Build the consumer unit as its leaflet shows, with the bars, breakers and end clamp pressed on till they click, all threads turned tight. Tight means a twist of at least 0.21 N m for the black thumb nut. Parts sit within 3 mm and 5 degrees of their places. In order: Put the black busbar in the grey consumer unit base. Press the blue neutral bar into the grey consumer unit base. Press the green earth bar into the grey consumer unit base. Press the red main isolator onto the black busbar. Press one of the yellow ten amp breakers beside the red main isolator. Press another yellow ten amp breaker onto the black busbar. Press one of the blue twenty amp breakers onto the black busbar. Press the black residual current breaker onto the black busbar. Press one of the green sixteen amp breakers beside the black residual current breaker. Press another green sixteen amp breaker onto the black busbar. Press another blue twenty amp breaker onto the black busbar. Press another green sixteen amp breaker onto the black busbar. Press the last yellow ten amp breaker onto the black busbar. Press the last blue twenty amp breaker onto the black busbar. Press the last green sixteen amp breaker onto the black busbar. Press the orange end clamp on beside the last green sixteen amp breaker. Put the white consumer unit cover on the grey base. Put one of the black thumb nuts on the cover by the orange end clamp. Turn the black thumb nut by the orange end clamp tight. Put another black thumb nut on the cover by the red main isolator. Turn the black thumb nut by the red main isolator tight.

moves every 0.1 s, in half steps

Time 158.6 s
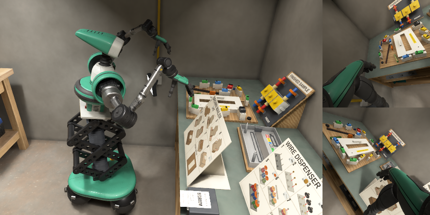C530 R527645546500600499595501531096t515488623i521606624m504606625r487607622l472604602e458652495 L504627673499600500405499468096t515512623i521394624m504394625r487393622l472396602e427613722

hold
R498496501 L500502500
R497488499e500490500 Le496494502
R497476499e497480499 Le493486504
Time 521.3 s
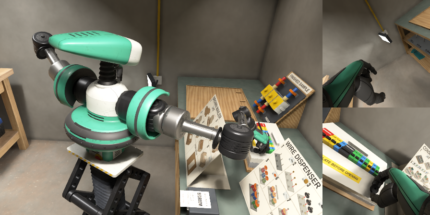C530 R617683475500600500595500470019t515530624i524565625m505564624r490543556l478542551e561615405 L440646585500600500502500400038t515490624i516417626m507456574r490459566l479461559e357581544

R503498501500616500500t503521492i498489496m500493497e539482603
R504498498500616500500t503522492i498489497
R504498498500616500500t503521492
R504498498501616502500t504522492
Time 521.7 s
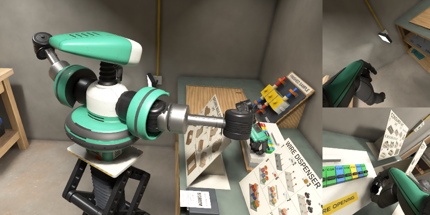C530 R617683476501600500545499411019t514530624i524564625m505563624r490543556l478542551e568613425 L440646585500600500502500400038t515490624i516417626m507456574r490459566l479461559e357581544

R503498496501616502500t504520493i498490497m500494498e505502589
R503498496501612502500t504519494i498491497m500495498
R503498496502600499500t504517494i499492497m500496498
R500498496502576499500t504516495i499493498
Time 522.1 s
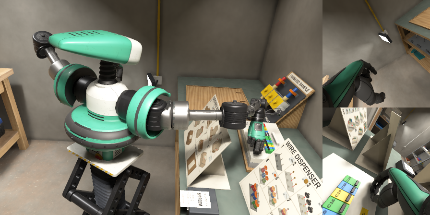C530 R617683476500600499471499404019t514530624i523564625m505563624r490543556l478542551e569615442 L440647585500600500502500400038t515490624i516417626m507456574r490459566l479461559e357580545

R500498496503542501500t504515496m501497499
Rt504518495m500496499
Rt504518494i499492497
Rt504520494i499490497m500493498
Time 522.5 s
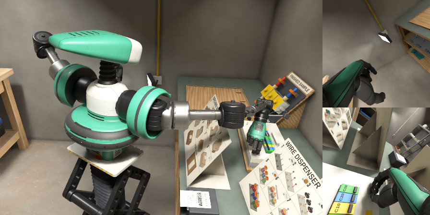C530 R617683476500600499454499411019t514530624i523564625m505563624r490543556l478542551e568616445 L440647585500600500502500400038t515490624i516417626m507456574r490459566l479461559e357580545

Rt502512497i499494499m500496499
Rt500502500i500499500m500499500
Rt500499500i500501500m500501500
Rt500499500i500502500m500502500
Rt500499500i500503500m500503500
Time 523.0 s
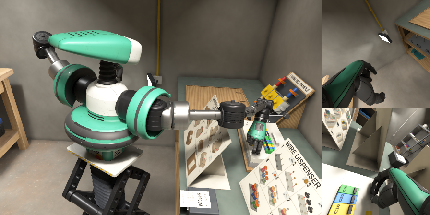C530 R617682475500600499454499411023t514526624i524565625m506564625r490543556l478542551e568616444 L440646585500600500502500400038t515490624i516417626m507456574r490459566l479461559e357580545

R501500497500500500500t501499500i500504500m500504500
Rt501494499i500508500m500508500r500498502l500499502
Rt502492499m501508500r500499504l500499503
Rr500498507l501498506
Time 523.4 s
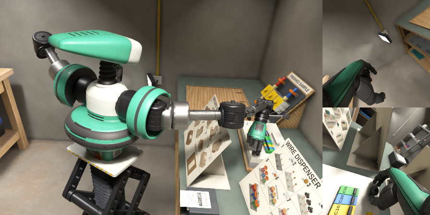C530 R617682475500600499454499411036t514521624i524572625m506571625r490542558l478541552e568616444 L440646585500600500502500400038t515490624i516417626m507456574r490459566l479461559e357580545

Rt501498500i500502500l500499504
Rt500501501m500501501r500500504
Rr500500502l500500502
R500498500500488500500r500500502
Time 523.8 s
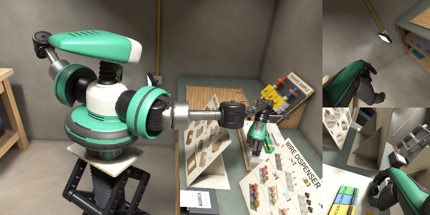C530 R617683475500600499454499411040t515519624i524574625m506574625r490541563l478540556e568616444 L440646585500600500502500400038t515490624i516417626m507456574r490459566l479461559e357580545

R501498502500460500500
R500498500500428500500r500500501l501500501
R500496500500404500500r500499501
R498496501500392500500l500500501e499482424
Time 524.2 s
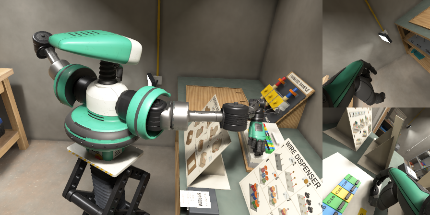C530 R617682475500600500496500400040t515519625i524574625m506574626r490541565l479540558e569614436 L440646585500600500502500400038t515490624i516417626m507456574r490459566l479461559e357580545

R498496501500388500500r500499501
R497500499498386501500l500499501
R498498501498386501500
R498500501500386500500
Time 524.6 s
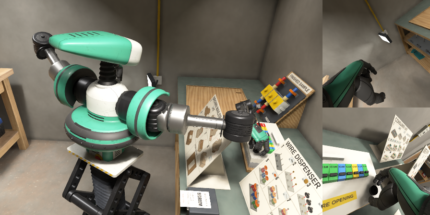C530 R617682475500600500569500428040t515519625i524574625m506574626r490540566l478539559e566613418 L440646585500600500502500400038t515490624i516417626m507456574r490459566l479461559e357581544

R497500499500386500500
R497500499500386500500
R497500499500386500500
R499502498502388499500e450516424
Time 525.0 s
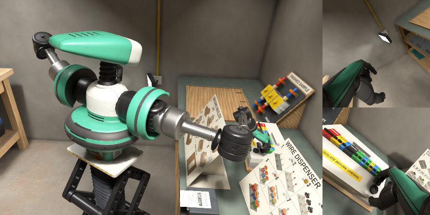C530 R617682475500600499599500489040t515519625i524574625m506574626r490540566l478539559e558616399 L440646585500600500502500400038t515490624i516417626m507456574r490459566l479461559e357581544

R501502497502394499500
R501500497502400499500
R503500496502408499500e483506480
R504500498502418499500
